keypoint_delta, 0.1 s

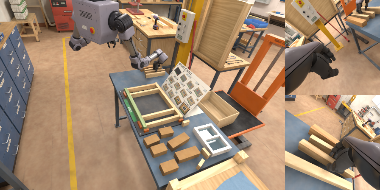R 204 855 1470, -1 100 0, -31 0 95, 26, tips 15 26 125, 22 67 125, 5 67 125, -11 40 66, -27 38 59. L -293 733 1705, 0 100 0, -92 0 -39, 28, tips 15 -25 124, 22 -68 125, 5 -68 125, -11 -40 66, -27 -37 59. Base. Camera 894, 5 64 77, 100 -8 0

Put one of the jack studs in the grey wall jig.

R500503500500500500500500500t500500500i500500500m500500500r500500500l500500500 L500500500496500498504500502t500500500i500500500m500500500r500500500l500499499
